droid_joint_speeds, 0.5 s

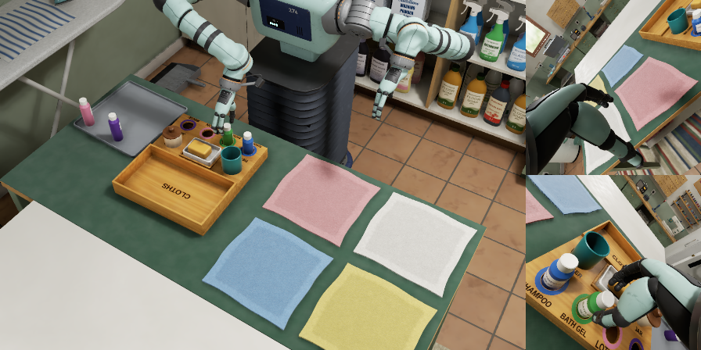R joints 114 33 -95 100 -140 84 -105, 525 36 109, 0 0 -100, 100 1 0, 46, tips 13 10 105, 18 68 105, 3 69 105. L joints -24 78 67 128 123 -105 56, 342 444 236, 0 0 -100, -100 0 0, 81, tips 13 10 103, 18 -89 104, 3 -89 105. Torso joints 193. Base. Camera 1566 830 1333, -56 -36 -74, -52 85 -2

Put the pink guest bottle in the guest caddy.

[0.09, 0.06, 0.09, 0.00, 0.10, 0.09, -0.14, 0.43, 0.000, 0.000, 0.000, 0.000, 0.000, 0.000, 0.000, 0.000, 0.000, 0.00, 0.00, 0.01, 0.00, 0.00, 0.00, 0.00, 0.00, 0.000, 0.000, 0.000, 0.000, 0.000, 0.000, 0.000, 0.000, 0.000, -0.001, 0.000, 0.000, 0.000]
